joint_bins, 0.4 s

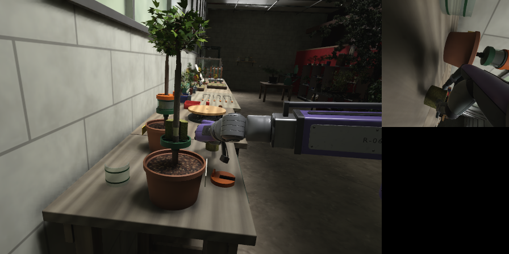R joints 0 85 31 -64 -54 9, 658 -175 891, -7 -85 -52, 100 -8 1, 12, tips 16 22 121, 16 64 122, 7 35 84, -8 31 76, -17 32 67. Torso joints 553. Base. Camera 507 596 1180, 27 -92 -29, -95 -30 5

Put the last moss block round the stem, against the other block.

128 128 128 128 128 128 39 127 127 130 126 134 130 128 130 132 128 129 131 127 129 131 128 128 128 128
